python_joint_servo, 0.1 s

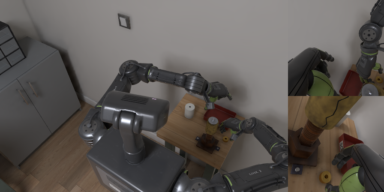R joints 93 44 -121 84 127 -32 -50, 533 -181 53, 1 0 -100, 42 91 0, 43, tips 15 18 124, 24 76 125, 6 76 125, -10 40 66, -22 39 60. L joints 98 12 -81 99 60 -72 51, 495 -106 301, 20 -4 -98, -77 61 -18, 72, tips 15 12 123, 15 -105 124, 6 -43 74, -10 -40 66, -21 -39 60. Torso joints 443. Base. Camera -241 -273 1146, 52 42 -74, 57 -82 -7
right.servo_j([1.628, 0.762, -2.106, 1.463, 2.217, -0.553, -0.869])
right.gripper.move(0.043)
right.move_thumb(0.015, 0.018, 0.124)
right.move_index(0.024, 0.076, 0.125)
right.move_middle(0.006, 0.076, 0.125)
right.move_ring(-0.010, 0.040, 0.066)
right.move_little(-0.022, 0.039, 0.060)
left.servo_j([1.706, 0.210, -1.415, 1.721, 1.039, -1.259, 0.895])
left.gripper.move(0.072)
left.move_thumb(0.015, 0.012, 0.123)
left.move_index(0.015, -0.105, 0.124)
left.move_middle(0.006, -0.043, 0.074)
left.move_ring(-0.010, -0.040, 0.066)
left.move_little(-0.021, -0.039, 0.060)
torso.move(0.443)
base.move(0.000, 0.000, 0.000)

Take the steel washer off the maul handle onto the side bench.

right.servo_j([1.629, 0.762, -2.106, 1.463, 2.217, -0.553, -0.868])
right.move_thumb(0.015, 0.018, 0.125)
right.move_little(-0.021, 0.039, 0.060)
left.servo_j([1.726, 0.163, -1.424, 1.691, 1.128, -1.339, 1.004])
left.move_index(0.015, -0.106, 0.124)
left.move_ring(-0.010, -0.040, 0.067)
left.move_little(-0.021, -0.039, 0.059)
